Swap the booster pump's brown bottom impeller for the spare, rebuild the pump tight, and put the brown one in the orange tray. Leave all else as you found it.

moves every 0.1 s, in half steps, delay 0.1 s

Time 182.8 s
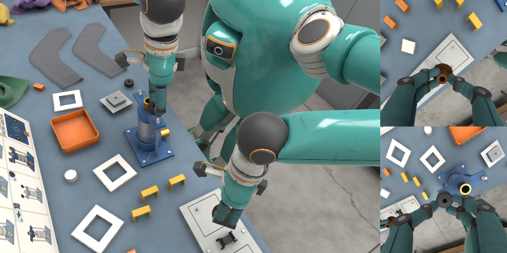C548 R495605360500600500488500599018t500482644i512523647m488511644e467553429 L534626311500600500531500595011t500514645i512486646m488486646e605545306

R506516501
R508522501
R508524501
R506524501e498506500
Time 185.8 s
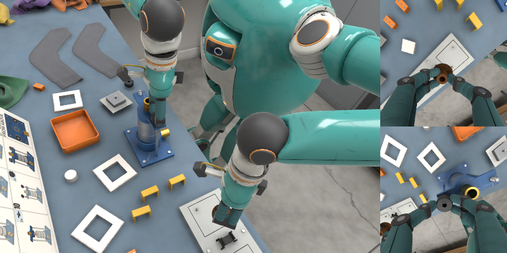C548 R495613360500600500488500599023t500480644i512520646m488520645e467556429 L534626311500600500531500595011t500514645i512486646m488486646e605546306

Rt500528486i500478491m500479492
Rt500531484i500475490m500476491
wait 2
R500498502500544500500m500477490
R500498502500590502500
R500498502500608502500e502488502
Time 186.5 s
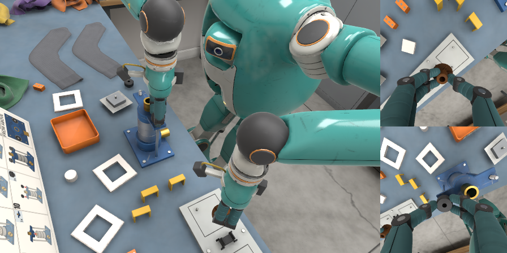C548 R495613360500600500501500600022t500480644i512519646m488519646e467556429 L534626311500600500531500595011t500514645i512486646m488486646e605545306

R502498502498610500500
R502498502498608500500
R502498502500608500500e502486500
R502498500500608500500
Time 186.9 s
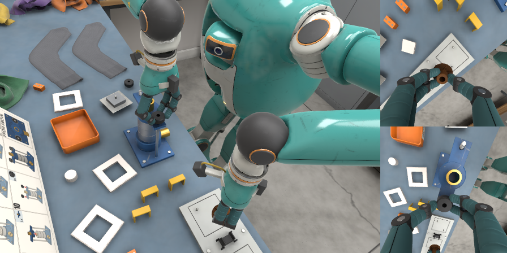C548 R495613360500600500573500568022t500480644i512518646m488519645e467555429 L534626311500600500531500595011t500514645i512486646m488486646e605545306

R502498500500608500500
R502498500500608500500e502486500
R502498500500608500500
R502498500500608502500
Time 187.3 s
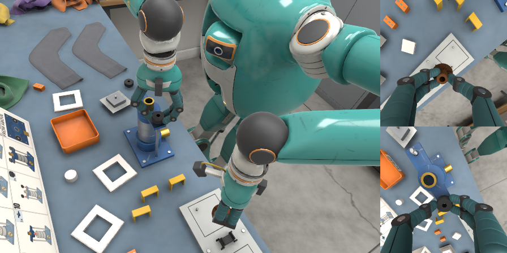C548 R495613360500600500600500494022t500480644i512519646m488519645e467552429 L534626311500600500531500595011t500514645i512486646m488486646e605546306

R502498500500608502500e506482499
R502498498500608500500
R502500498500610500500
R502498498500610500500e504484501
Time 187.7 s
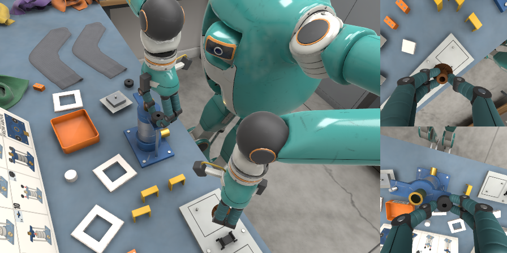C548 R495613360500600500564500423022t500480644i512518646m488519645e468549429 L534626311500600500531500595011t500514645i512486646m488486646e605545306

R502498498500608500500
R502498498500608500500
R500498498500608502500e510478497
R500500498502608502500 Lt500485494i500514494m500511496
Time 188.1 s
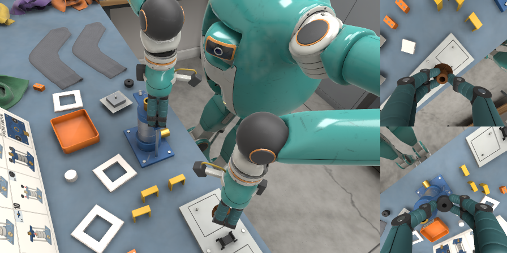C548 R495613360501600500488500401022t500480644i512518646m488519645e468546430 L534626311500600500531500595011t500514645i512486646m488486646e605546306

R500500498500608500500
R500498498500608500500e508482499
R500500498500608500500
R498500498500610500500e512476500
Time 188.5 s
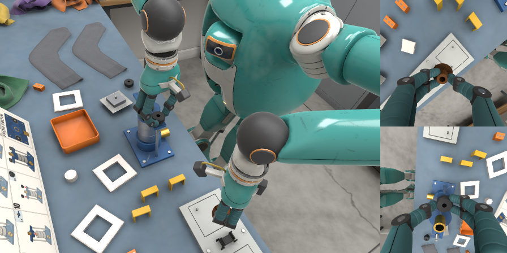C548 R496613360500600500420500440022t500480644i512518646m488519645e470542429 L534626311500600500531500595011t500515645i512486646m488486646e605546306

R498500500500610500500 Lt500486494i500512495m500510496
R498500500500608500500
R498500500500608500500t500524489i500482493m500482493e514476498 Lt500487494
R498500500500608500500t500509497i500494498m500494498
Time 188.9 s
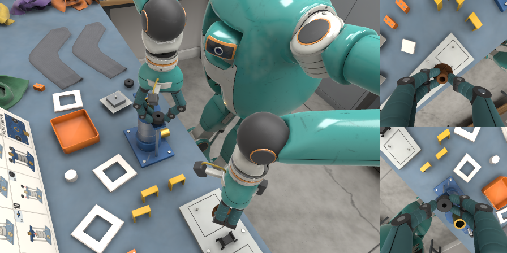C548 R496613360500600500402500518022t500480644i512518646m488519645e473538429 L534626311500600500531500595011t500515645i512486646m488486646e605545306

R498500500500592500500t500499500i500501500m500501500
R500500502500516500500t500498500i500502500m500502500
R500500502500436500500t500497500i500503500m500503500e492512499
R500500500500398498500 Lt500486494i500513495
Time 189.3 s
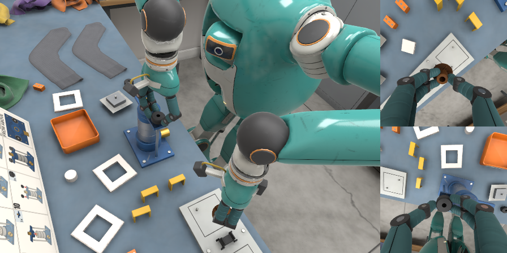C548 R496613360500600499424500565026t500477645i512520646m488521646e475534429 L534626311500600500531500595011t500515645i512486646m488486646e605545306

R500500500500390500500
R500498500500388500500i500501500e488522502
R500500502500388500500i500502500m500501500
R500500500500388500500t500499500e492518501
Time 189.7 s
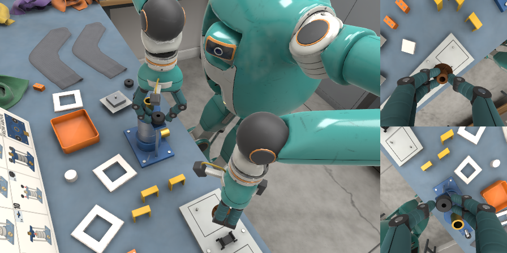C548 R495613360500600500400500491030t500476645i512522646m488523646e472539429 L534626311500600500531500595011t500515645i512486646m488486646e605545306

R500502500500390500500i500502500m500501500
R500500500500390500500m500501501
R500500502500388500500m500501501e492518499
R500500500500388500500t500499501m500501501
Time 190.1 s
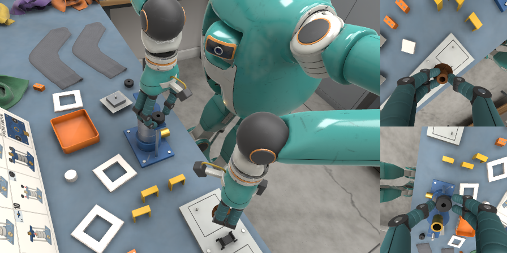C548 R495613360500600500440500420032t500475645i512524646m488524646e469544430 L534626311500600500531500595011t500515645i512486646m488486646e605545306

R500500500500390500500
R500500500500390498500e496514499
R500500500502390500500
R500500500500390500500
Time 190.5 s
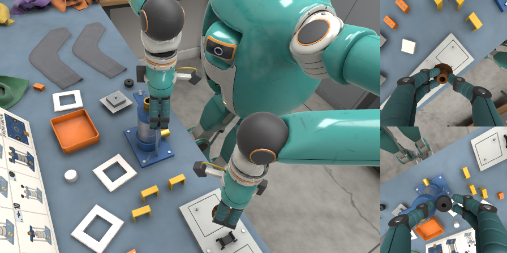C548 R495613360500600500519500402034t500474646i512525646m488525647e468548430 L534626311500600500531500595011t500515645i512486646m488486646e605545306

R500500500500388500500e496514499
R498500500500388500500
R500500498500390500500
R500500498500390500500e498510498
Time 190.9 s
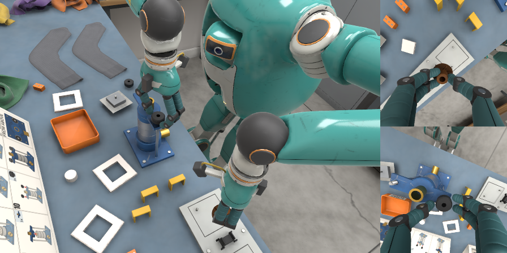C548 R495613360500600500586500449034t500474646i512525646m488525647e467551429 L534626311500600500531500595011t500515645i512486646m488486646e605546306

R500500498500388500500
R500500500500390500500e498508502
R500500500500390500500
R500500500500388500500
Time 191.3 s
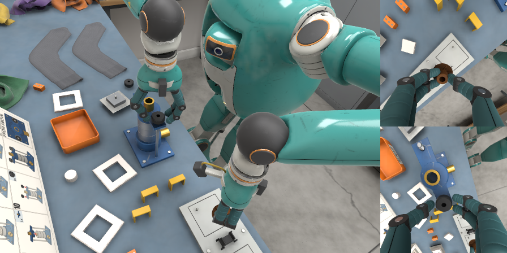C548 R495613360500600500596500529034t500474646i512525646m488525647e467553429 L534626311500600500531500595011t500515645i512486646m488486646e605545306

R500502498500390500500e500508498
R500500498500390500500
R502498500500388500500t500505500i500497501m500495500
R502500500500390500500t500506500i500496501e498506500
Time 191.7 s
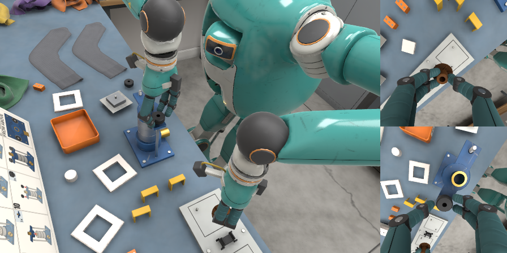C548 R495613360500600500543500590034t500474646i512525646m488525647e467555429 L534626311500600500531500595011t500515645i512486646m488486646e605545306

R500500500500398500500t500506500i500495500m500495500
R500500500500436500500t500502500i500498500m500499500
R500500500500476500500t500513495i500490497m500490497
R500500500t500524489i500482493m500481493
